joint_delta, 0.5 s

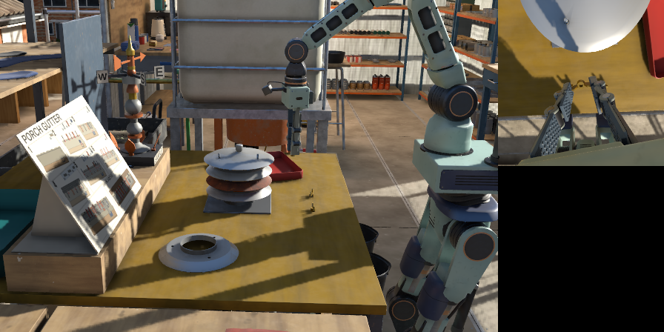R joints -12 20 -14 108 6 52 -17, 481 2 1068, 0 0 -100, 21 -98 0, 33. Torso joints 437. Base. Camera 556 1664 1548, 3 -95 -31, -100 -4 1

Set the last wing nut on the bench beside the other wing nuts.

R507545497663552298581489
